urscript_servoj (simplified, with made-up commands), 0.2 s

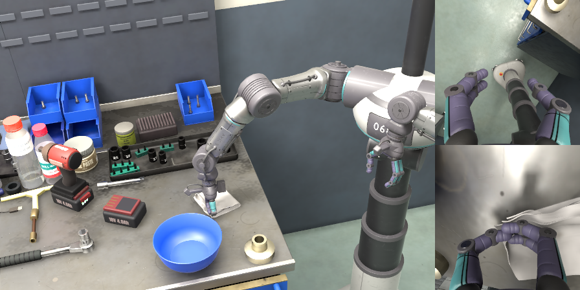R joints 107 24 -24 75 -132 38 -114, 353 -376 2, 15 14 -98, -69 -69 -21, 0, tips 0 -1 82, 8 0 82, -8 4 83. L joints 100 26 107 125 96 97 -11, 260 30 232, 23 -13 -97, -35 -94 5, 45, tips 0 29 96, 8 -27 97, -8 -28 97. Torso joints 415. Camera 1176 256 985, -66 -48 -58, -55 83 -7
right: servoj([1.8755, 0.4223, -0.4109, 1.3107, -2.3049, 0.6603, -1.9950])
right: rq_move(255)
right: set_thumb([0.000, -0.001, 0.082])
right: set_index([0.008, 0.000, 0.082])
right: set_middle([-0.008, 0.004, 0.083])
left: servoj([1.7497, 0.4584, 1.8608, 2.1752, 1.6672, 1.6847, -0.1847])
left: rq_move(116)
left: set_thumb([0.000, 0.029, 0.096])
left: set_index([0.008, -0.027, 0.097])
left: set_middle([-0.008, -0.028, 0.097])
set_torso([0.415])

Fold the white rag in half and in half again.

right: servoj([1.8765, 0.4204, -0.4153, 1.3081, -2.3070, 0.6668, -1.9902])
right: rq_move(224)
right: set_thumb([0.000, -0.013, 0.084])
right: set_index([0.008, 0.013, 0.084])
right: set_middle([-0.008, 0.013, 0.084])
left: servoj([1.7502, 0.4572, 1.8608, 2.1758, 1.6676, 1.6846, -0.1831])
left: set_middle([-0.008, -0.029, 0.097])
